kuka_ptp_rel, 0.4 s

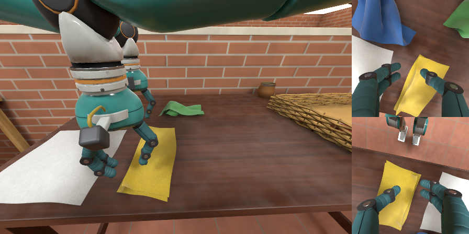R joints 93 17 -81 92 82 -82 -12, 360 96 69, 1 0 -100, -29 96 0, 40, tips 0 -29 145, 12 28 147, -12 28 147. L joints 88 40 -79 72 -91 79 -23, 553 129 71, 1 0 -100, 29 -96 1, 40, tips 0 29 146, 12 -28 147, -12 -28 147. Torso joints 478. Base. Head 0 29. Camera 199 0 259, 88 0 -48, 0 -100 0

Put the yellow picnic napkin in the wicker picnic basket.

R: PTP_REL {A1 -0.56, A2 6.70, A3 -0.13, A4 5.21, A5 0.37, A6 0.34, A7 -16.00}
R: GRIP(40.5)
L: PTP_REL {A1 0.11, A2 2.01, A3 0.21, A4 5.11, A5 -0.52, A6 0.33, A7 17.97}
L: GRIP(40.3)
